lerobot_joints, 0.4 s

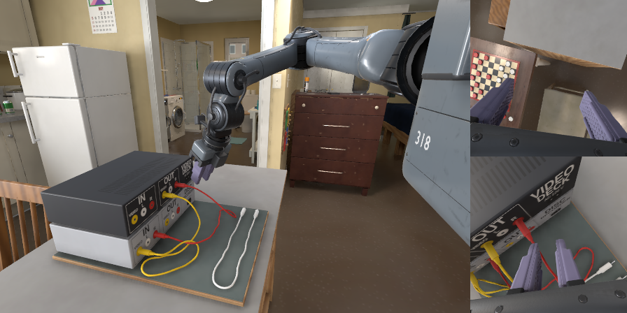R joints 108 56 -117 122 -74 -26 0, 488 -327 158, 43 -21 -88, -45 -90 -1, 23. L joints 146 -4 127 94 71 38 -74, 511 403 404, 25 -23 -94, -97 -7 -24, 94. Torso joints 582. Base. Camera 228 250 428, 25 -91 -32, -96 -27 0
{"right_j1.pos": 107.8, "right_j2.pos": 56.3, "right_j3.pos": -117.4, "right_j4.pos": 121.9, "right_j5.pos": -73.9, "right_j6.pos": -26.4, "right_j7.pos": -0.1, "right_grip.pos": 25, "left_j1.pos": 146.3, "left_j2.pos": -4.2, "left_j3.pos": 126.6, "left_j4.pos": 94.4, "left_j5.pos": 70.9, "left_j6.pos": 37.7, "left_j7.pos": -74.3, "left_grip.pos": 100, "t1.pos": 582.1, "forward.pos": 0.0, "left.pos": 0.0, "turn_left.pos": 0.0}

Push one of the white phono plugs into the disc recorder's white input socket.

{"right_j1.pos": 111.5, "right_j2.pos": 49.8, "right_j3.pos": -126.5, "right_j4.pos": 124.4, "right_j5.pos": -78.5, "right_j6.pos": -25.1, "right_j7.pos": 27.2, "right_grip.pos": 25, "left_j1.pos": 146.2, "left_j2.pos": -4.3, "left_j3.pos": 126.5, "left_j4.pos": 94.5, "left_j5.pos": 70.8, "left_j6.pos": 37.5, "left_j7.pos": -74.5, "left_grip.pos": 100, "t1.pos": 583.3, "forward.pos": -0.1, "left.pos": 0.0, "turn_left.pos": 0.0}
